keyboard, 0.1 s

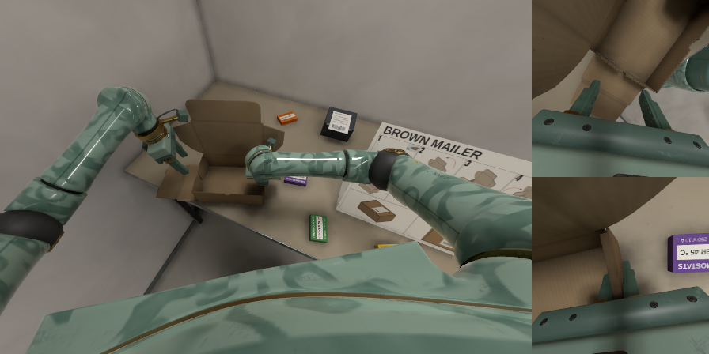R -4 559 348, 2 91 40, 100 0 -5, 9. L -259 453 331, 20 98 1, 30 -5 -95, 64. Base. Camera 1359, 0 85 52, 100 0 0

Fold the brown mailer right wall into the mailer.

R> x3 L> a5 k1 q4
